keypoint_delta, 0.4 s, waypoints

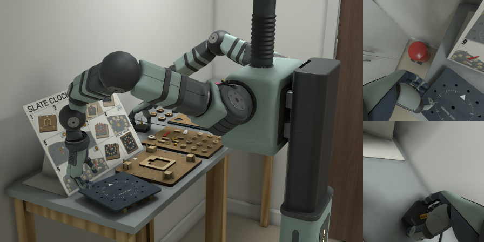R -164 724 1949, 1 100 1, -96 0 28, 60, tips 12 4 105, 18 72 106, 3 81 105, -10 72 102. L -255 638 1315, 48 71 52, 49 -71 52, 23, tips 13 -22 105, 18 -57 105, 3 -57 105, -10 -58 102. Base. Camera 741, 0 34 94, 100 0 0

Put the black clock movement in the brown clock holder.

R502466494486501504514501497t500512500i499499500m501487500r500499500 L500500501497503498502497502t500500500i500500500m500500500r500500500 B500500500
